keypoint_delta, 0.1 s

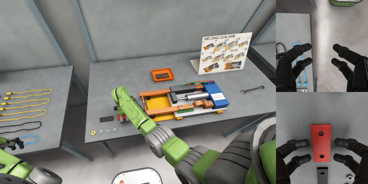R -90 817 386, 0 100 0, 17 0 -99, 47, tips 18 -32 130, 18 31 130, -18 32 130, -18 -32 130. L -565 656 115, 0 100 0, 16 0 -99, 45, tips 19 31 146, 18 -31 146, -18 -31 147, -18 31 146. Base. Head -9 54. Camera 820, 0 81 58, 100 0 0

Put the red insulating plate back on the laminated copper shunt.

R500517500499499504501500495t500500500i500500500m500500500r500500500 L500500500501500495499500504i500499500m500499500r500500500 B500500500
